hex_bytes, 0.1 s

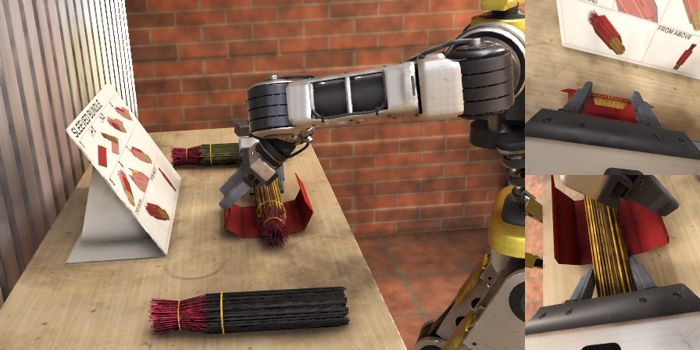R -15 513 1290, 4 78 -62, -100 0 -6, 57. L -99 482 1180, -73 68 -4, -6 -1 100, 70. Base. Camera 544, -2 35 94, 100 5 0

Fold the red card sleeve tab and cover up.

800800800800800800BA47E38018188057E78035DE800800800
